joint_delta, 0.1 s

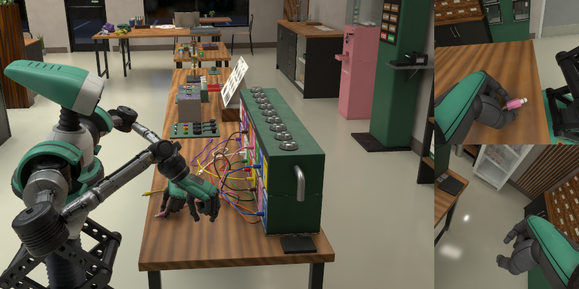R joints 98 83 -70 123 73 -82 49, 474 -328 263, 1 0 -100, 99 -17 1, 14, tips 15 27 124, 15 67 125, 7 43 74, -10 40 66, -21 39 59. L joints 65 74 -84 118 117 -48 -35, 325 144 14, -41 -22 -89, -41 91 -3, 8, tips 18 -28 124, 16 -59 126, 6 -44 74, -10 -40 66, -21 -39 60. Torso joints 227. Base. Camera 469 -1383 875, 4 93 -36, 100 -5 -2

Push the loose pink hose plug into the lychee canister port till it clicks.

R501499500499500500499500t500500500i500500500m500500500r500500500l500500500 L493498496498501510491492t497494499i501506498m500500500r500500500l500500500 B500500500
